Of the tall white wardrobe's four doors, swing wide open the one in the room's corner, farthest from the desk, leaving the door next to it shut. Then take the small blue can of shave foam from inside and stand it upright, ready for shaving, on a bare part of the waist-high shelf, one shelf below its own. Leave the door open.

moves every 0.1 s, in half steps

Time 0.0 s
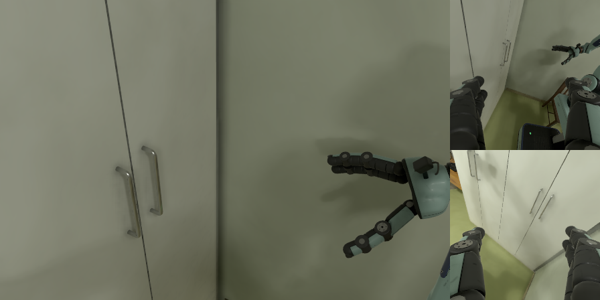C538 R562643394411543513502475597153t500408677i515590678m485590678e585550335 L437622303544537582588464468152t500592677i515409678m485409678e474560202

hold
R495502504t500504500i500497500m500497500
R487506511498500501500t500507500i500493500m500493500
R473512521497502503500t500510500i500490500m500490500
R460516532497502503500t500510500i500490500m500490500
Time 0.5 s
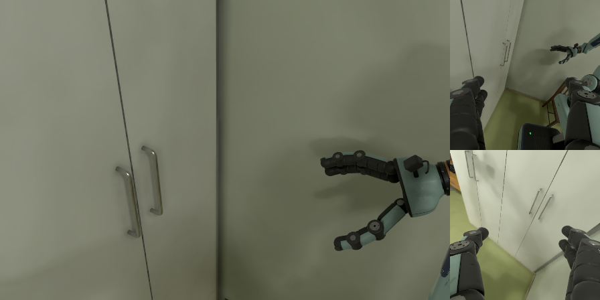C538 R558645397410542513503476597141t500417677i515581679m485581679e586551337 L437622303544537582588464468152t500592677i515409678m485409678e474560202

R447518540494504502500t500509499i500490499m500490499
R437520547494504502500t500507499i500490499m500490499
R429518548494506502500t500506500i500490500m500490500
R427518548494508502500t500506500i500490500m500490500
R426514544494508500500t500507500i500489500m500489500
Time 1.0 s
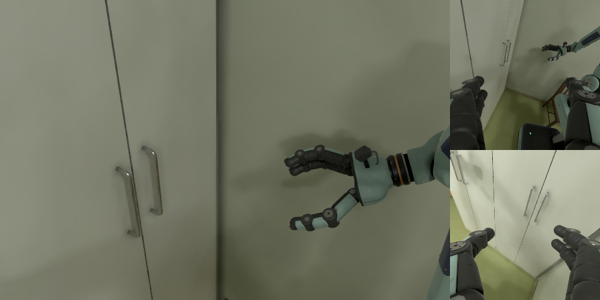C538 R541650409410541514507482598113t500429677i515565678m485565678e587553344 L437622303544537582588464468152t500592677i515409678m485409678e474560202

R423512543494508500500t500508500i500489500m500489500
R421510542493510498500t500508500i500489500m500489500
R421510542493510498500t500508500i500489500m500489500
R422506539495510497500t500508500i500488500m500488500
R422506539495512497500t500509500i500488500m500488500
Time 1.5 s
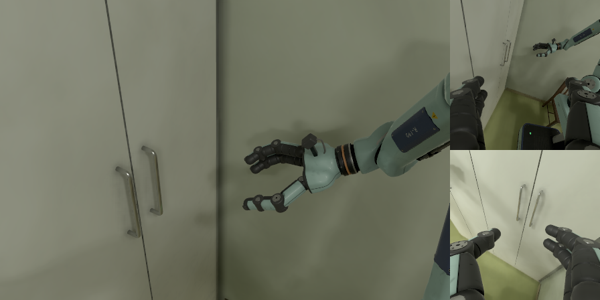C538 R522652420411543517513488598087t500440677i515549678m485549678e587555350 L437622303544537582588464469152t500592677i515409678m485409678e474560202

R420504538493512498500t500509500i500489500m500489500
R418502534492512496500t500509500i500495500m500495500
R417500535492512496500t500509500i500496500m500496500
R416498533492514496500t500510500
R417496530492514496500t500501500
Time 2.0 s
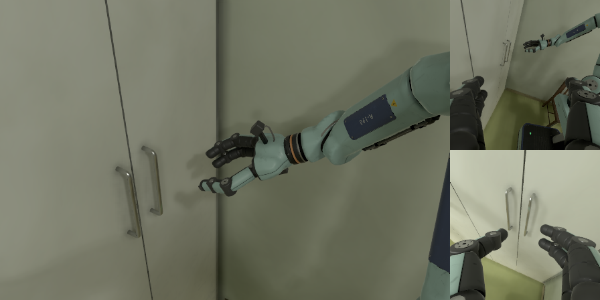C538 R498653430415548523524496597061t500456677i515539678m485539678e584558356 L437622303544537582588464469152t500592677i515409678m485409678e474560202

R419494528494516495500t500506499i500493499m500493499
R428492523494514495500t500502500i500499500m500499500
R439492519494512495500t500505500
R456494514495510497500t500505500i500498500m500498500
R473494508497506499500t500502500i500502500m500502500
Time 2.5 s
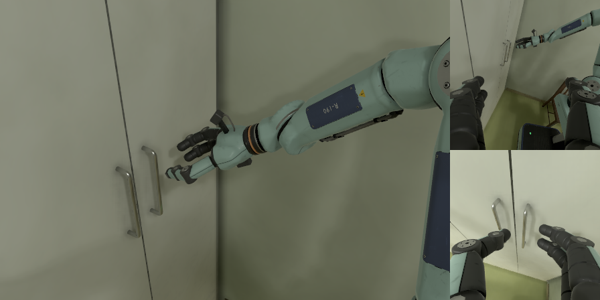C538 R482652435419552528533500594053t500461676i515536678m485536678e580560361 L437622303544537582588464469152t500592677i515409678m485409678e474560202

R486496502499504498500
Ri500502500m500502500
hold
hold
R490506503t500502500i500498500m500498500
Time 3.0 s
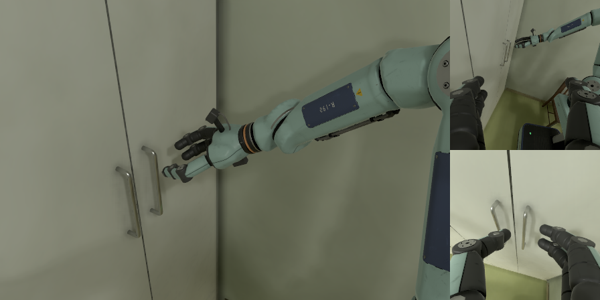C538 R481652436420552529534500594055t500461676i515538678m485538678e580560361 L437622303544537582588464468152t500592677i515409678m485409678e474560202

R479514507t500505500i500495500m500495500e500514525
R466524511t500508500i500491500m500491500
R459528515t500510500i500490500m500490500
R458526513t500501500i500499500m500499500
R466520511500502500500t500506498i500495499m500495499
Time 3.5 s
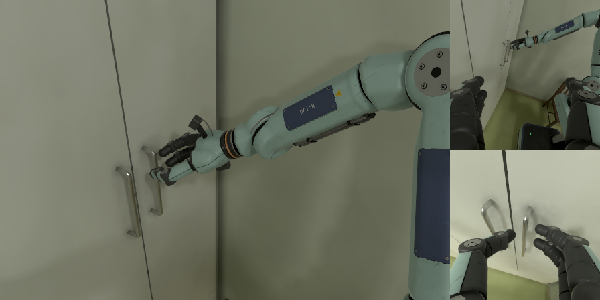C538 R472658439420552529534500594038t500469676i515529678m485529678e578565370 L437622303544537582588464469152t500592677i515409678m485409678e474560202

R473516508t500501500i500499500m500499500
R479512507t500504500i500496500m500496500
R485510507i500496501m500496501
R487508504i500498500m500498500
Rt500511497i500492498m500492498
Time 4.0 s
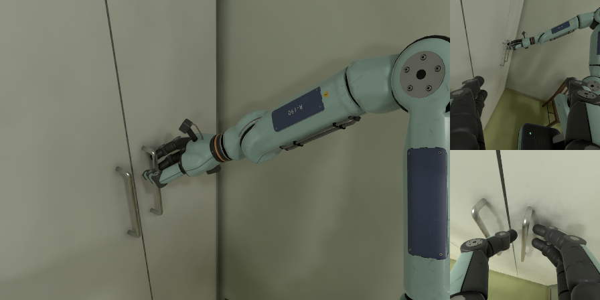C538 R467661441420552530535500594028t500474676i515524677m485524678e575569375 L437622303544537582588464468152t500592677i515409678m485409678e474560202

Rt500518494i500487496m500486495
R496500501t500514495i500489497m500489496
Rt500506499i500494499m500494499
Rt500509497i500494498m500492498
Rt500512495i500492497m500490497
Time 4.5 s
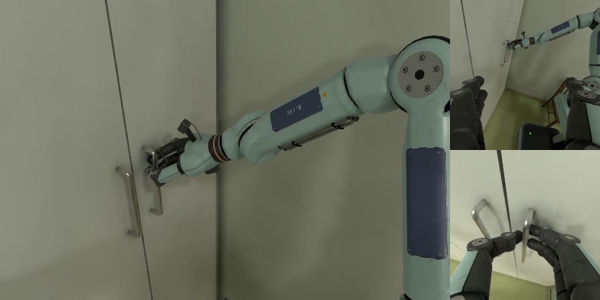C538 R467661440420552530535500594005t500486673i515512674m485515675e575569375 L437622303544537582588464469152t500592677i515409678m485409678e474560202

R511500496t500514494i500491497m500488496
R525500492t500514494m500487496
R540500487500502500500
R553500483t500515494i500494498m500486495
R570500482500504500500
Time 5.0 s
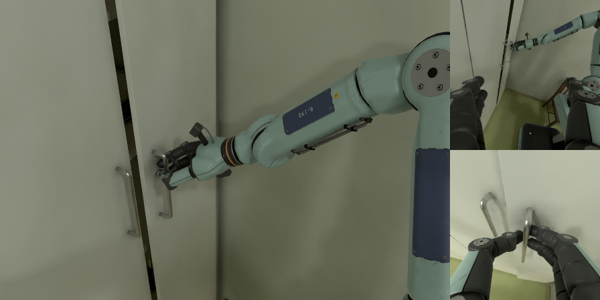C538 R475661437420552530536500593001t500488673i515507674m485514676e577566371 L437622303544537582588464468152t500592677i515409678m485409678e474560202

R583500482m500485494
R590500486500504500500t500516493i500494498m500484494
R594500491498504501500
R594500498498504501500
R593500502500504500500
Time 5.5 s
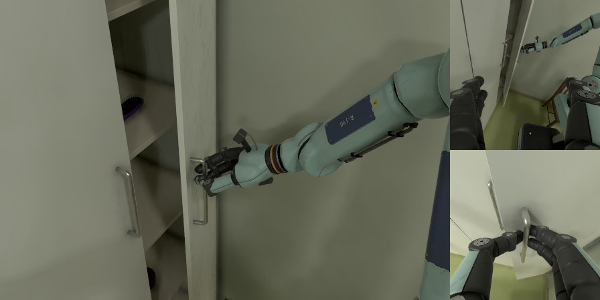C538 R497661433421552533538500592000t500488673i515507674m485515677e583559360 L437622303545537582588464468152t500592677i515409678m485409678e474560202

R590500507500504500500
R586500513498504501500t500517493i500493497m500482492
R572500515498504501500
R559500515498504501500
R542500512m500480492
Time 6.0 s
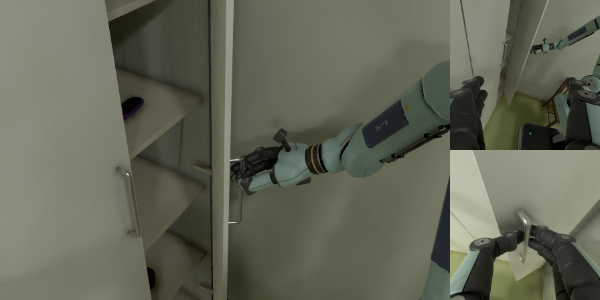C538 R516661434422552535541500591000t500489673i515505674m485515677e586557355 L437622303544537582588464468152t500592677i515409678m485409678e474560202

R531500511
R522500510500502500500
R519500509t500512495i500496498m500484493
R514500506t500504498i500499499m500495498 L501500502
R508500504t500499500i500501500m500501500
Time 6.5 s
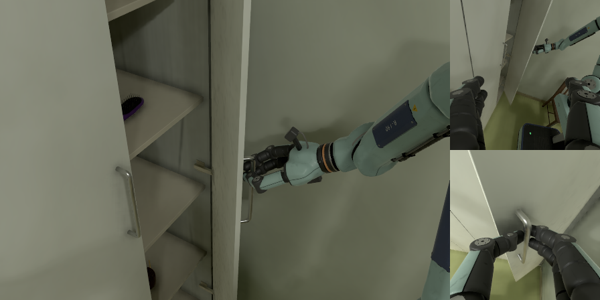C538 R521661435422552535541499591000t500489673i515506674m485516678e586557354 L437622303544537582588464468152t500592677i515409678m485409678e474560202

R504500501
R504500499t500499500i500501500m500501500
R504502499i500501500
R504502499t500497500i500503500m500502500
R504500499t500492501i500512501m500507499
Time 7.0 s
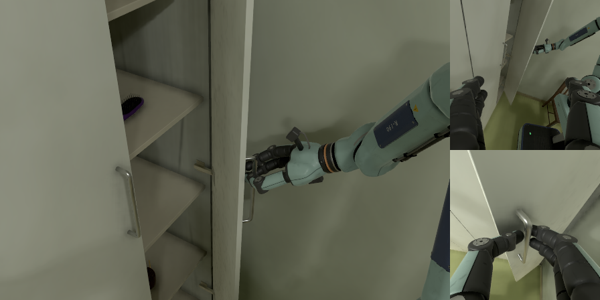C538 R522661435422552535541500591006t500486674i515509675m485519678e586557354 L437622303544537582588464468152t500592677i515409678m485409678e474560202

Rt500487502i500520502m500511499
Rt500484502i500521503m500512500 L499500498
Rt500482502i500515502m500510500
Rt500484502m500505501
Rt500491501
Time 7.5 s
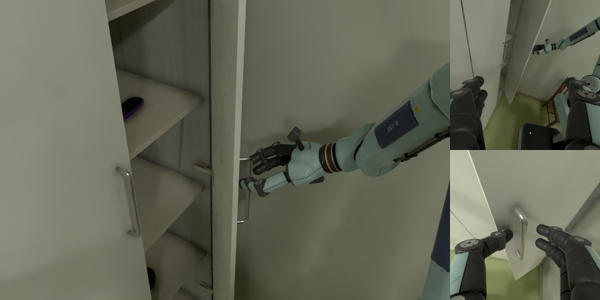C538 R522661435422552535541500591047t500463677i515532677m485533678e586557354 L437622303544537582588464468152t500592677i515409678m485409678e474560202

Rt500499500
Rt500503500
hold
Rt500502500
Rt500499500i500502501m500501500
R505496496t500496500i500505501m500505500
